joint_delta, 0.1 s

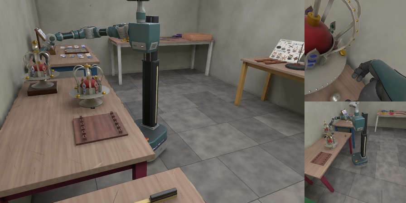R joints 60 79 -63 60 87 -48 -2, 534 -649 897, 0 0 -100, 95 -32 0, 49, tips 15 15 124, 23 79 125, 6 79 125, -10 40 66, -22 39 60. Torso joints 659. Base. Camera 1420 993 1308, -77 -49 -40, -55 84 3

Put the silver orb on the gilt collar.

R440472495456537568466499t500500500i500500500m500500500r500499500l500500500 B500500500
